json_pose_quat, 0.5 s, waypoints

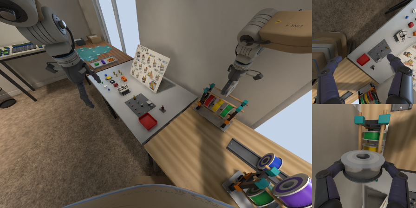R 559 -382 1036, 19 -23 -95, -63 72 -30, 82, tips 0 -52 146, 0 46 146. L 422 268 1107, 17 0 -99, 98 12 17, 115, tips 0 66 146, 0 -65 146. Base. Camera 100 3 1398, 67 2 -74, 3 -100 0
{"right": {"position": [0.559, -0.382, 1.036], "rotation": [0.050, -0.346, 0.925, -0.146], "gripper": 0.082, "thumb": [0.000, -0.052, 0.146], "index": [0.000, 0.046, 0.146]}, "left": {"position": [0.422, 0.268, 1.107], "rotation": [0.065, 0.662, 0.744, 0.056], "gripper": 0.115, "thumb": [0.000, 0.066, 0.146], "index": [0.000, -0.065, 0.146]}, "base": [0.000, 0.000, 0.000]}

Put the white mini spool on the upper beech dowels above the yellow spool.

{"right": {"position": [0.557, -0.384, 1.033], "rotation": [0.051, -0.346, 0.925, -0.146], "gripper": 0.067, "thumb": [0.000, -0.032, 0.145], "index": [0.000, 0.017, 0.142]}, "left": {"position": [0.422, 0.267, 1.107], "thumb": [0.000, 0.067, 0.147], "index": [0.000, -0.066, 0.146]}}
